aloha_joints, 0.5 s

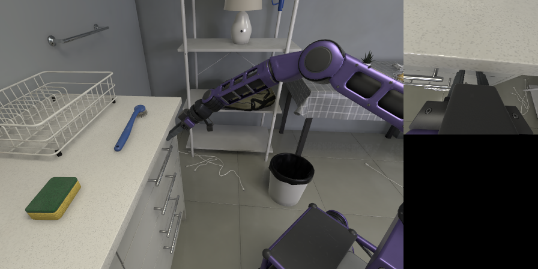R joints 4 67 24 63 33 20 -75, 782 216 44, 53 52 -67, 71 -71 0, 26. Torso joints 54. Camera 133 540 534, 66 -50 -57, -62 -79 -3
[0.072, 1.164, 0.417, 1.097, 0.583, 0.342, -1.306, 0.33, 0.054]

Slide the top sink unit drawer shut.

[0.217, 1.021, 0.513, 1.336, 0.594, 0.292, -1.378, 1.00, 0.054]
